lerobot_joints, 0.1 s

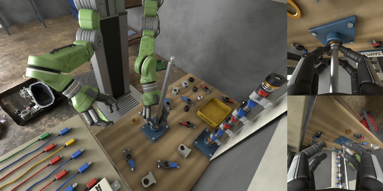R joints 49 -26 44 90 86 -124 -121, 423 -338 849, 54 39 -74, -59 81 0, 48, tips 19 -32 147, 18 32 146, -18 32 147, -18 -32 146. L joints -47 4 33 54 -4 -63 -41, 546 -190 781, 63 -24 -74, 36 93 0, 20, tips 18 17 147, 18 -18 147, -18 -8 143, -18 8 143. Torso joints 692. Base. Camera 693 -448 1285, -46 48 -75, 68 73 5
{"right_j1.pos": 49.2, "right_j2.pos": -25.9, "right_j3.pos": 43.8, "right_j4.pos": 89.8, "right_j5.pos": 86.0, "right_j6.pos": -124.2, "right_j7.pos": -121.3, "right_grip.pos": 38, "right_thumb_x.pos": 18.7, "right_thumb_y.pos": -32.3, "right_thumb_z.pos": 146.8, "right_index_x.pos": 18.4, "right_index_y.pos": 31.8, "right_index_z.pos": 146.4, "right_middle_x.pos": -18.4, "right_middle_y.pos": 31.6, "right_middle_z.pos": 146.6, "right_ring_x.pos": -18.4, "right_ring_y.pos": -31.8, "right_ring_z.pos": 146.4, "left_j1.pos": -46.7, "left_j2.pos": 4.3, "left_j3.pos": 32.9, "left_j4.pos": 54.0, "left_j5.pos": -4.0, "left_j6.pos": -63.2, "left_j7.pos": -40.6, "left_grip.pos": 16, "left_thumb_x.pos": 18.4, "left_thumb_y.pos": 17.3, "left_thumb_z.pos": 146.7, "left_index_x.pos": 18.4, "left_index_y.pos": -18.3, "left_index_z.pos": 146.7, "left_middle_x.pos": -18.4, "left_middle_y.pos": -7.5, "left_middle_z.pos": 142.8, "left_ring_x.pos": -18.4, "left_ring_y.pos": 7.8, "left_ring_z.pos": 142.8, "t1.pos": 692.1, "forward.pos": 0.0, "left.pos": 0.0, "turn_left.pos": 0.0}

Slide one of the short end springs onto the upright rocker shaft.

{"right_j1.pos": 49.2, "right_j2.pos": -25.8, "right_j3.pos": 43.8, "right_j4.pos": 89.8, "right_j5.pos": 86.0, "right_j6.pos": -124.2, "right_j7.pos": -121.3, "right_grip.pos": 38, "right_thumb_x.pos": 18.7, "right_thumb_y.pos": -32.1, "right_thumb_z.pos": 146.8, "right_index_x.pos": 18.4, "right_index_y.pos": 32.0, "right_index_z.pos": 146.4, "right_middle_x.pos": -18.4, "right_middle_y.pos": 32.1, "right_middle_z.pos": 147.1, "right_ring_x.pos": -18.4, "right_ring_y.pos": -31.9, "right_ring_z.pos": 146.3, "left_j1.pos": -46.6, "left_j2.pos": 4.3, "left_j3.pos": 32.9, "left_j4.pos": 54.0, "left_j5.pos": -3.9, "left_j6.pos": -63.2, "left_j7.pos": -40.7, "left_grip.pos": 4, "left_thumb_x.pos": 18.4, "left_thumb_y.pos": 12.2, "left_thumb_z.pos": 145.7, "left_index_x.pos": 18.4, "left_index_y.pos": -11.4, "left_index_z.pos": 144.8, "left_middle_x.pos": -18.4, "left_middle_y.pos": -13.2, "left_middle_z.pos": 144.8, "left_ring_x.pos": -18.4, "left_ring_y.pos": 13.6, "left_ring_z.pos": 144.7, "t1.pos": 692.0, "forward.pos": 0.1, "left.pos": 0.1, "turn_left.pos": 0.0}
